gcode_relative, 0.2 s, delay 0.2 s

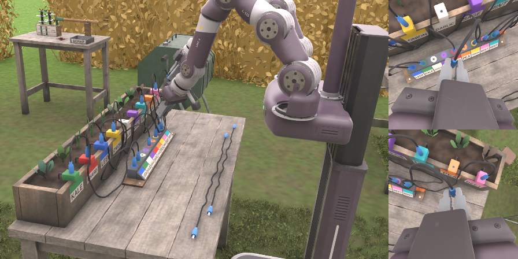R 572 -331 234, 57 6 -82, 45 -86 25, 11. L 510 29 201, 52 -24 -82, -51 -86 -8, 12. Base. Camera 151 1338 716, 16 -91 -39, -98 -20 5

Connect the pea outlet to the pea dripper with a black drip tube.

T1 G91 G1 X30.0 Y3.1 Z-15.3 A6.8 B-2.3 C0.4 S6.2
T2 G91 G1 X14.6 Y-22.1 Z-34.3 A-3.0 B-2.9 C4.7 S6.6
